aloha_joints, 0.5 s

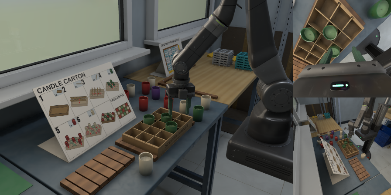R joints -25 30 114 0 36 69, 399 90 116, 0 1 -100, -70 -72 0, 64. Torso joints 482. Base. Camera -53 966 625, 53 -74 -41, -81 -58 1
[-0.441, 0.522, 1.985, 0.008, 0.632, 1.206, 0.58, 0.482, 0.000, 0.000, 0.000]

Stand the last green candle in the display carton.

[-0.123, 0.520, 2.048, 0.004, 0.573, 0.892, 0.58, 0.482, 0.000, 0.000, 0.000]
